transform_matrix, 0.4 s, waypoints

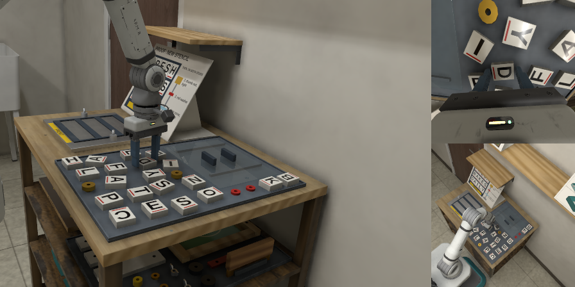R 537 81 27, 0 0 -100, -98 -21 0, 56. Base. Camera 72 -747 434, 61 71 -35, 78 -62 9
matrix: 0.208 -0.978 -0.001 0.537 -0.978 -0.208 0.000 0.081 0.000 0.001 -1.000 0.027; gripper: 0.056
base: 0.000 0.000 0.000

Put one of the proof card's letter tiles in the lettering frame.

matrix: 0.208 -0.978 -0.001 0.537 -0.978 -0.208 0.000 0.081 0.000 0.001 -1.000 0.028; gripper: 0.039
